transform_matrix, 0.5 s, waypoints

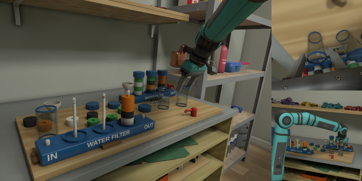R 541 -486 98, 37 -3 -93, 9 100 0, 58. Camera 144 185 267, 70 -67 -25, -68 -73 5
matrix: -0.924 0.092 0.370 0.541 0.087 0.996 -0.032 -0.486 -0.372 0.002 -0.928 0.098; gripper: 0.058

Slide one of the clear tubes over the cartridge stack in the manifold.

matrix: -0.925 0.092 0.368 0.540 0.087 0.996 -0.030 -0.483 -0.369 0.005 -0.929 0.116; gripper: 0.043
